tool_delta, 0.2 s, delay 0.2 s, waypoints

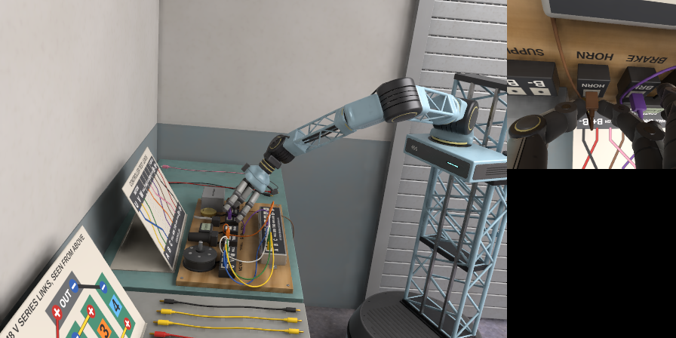R -20 716 1680, -61 79 -9, 7 -6 -100, 11, tips 0 -18 175, 30 96 176, 0 16 178, -30 94 177. Base. Camera 1612, 3 32 95, 100 -8 0

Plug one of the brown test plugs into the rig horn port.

R498499497502499500489t500520490i500500500m500466481r500500500 B499500500
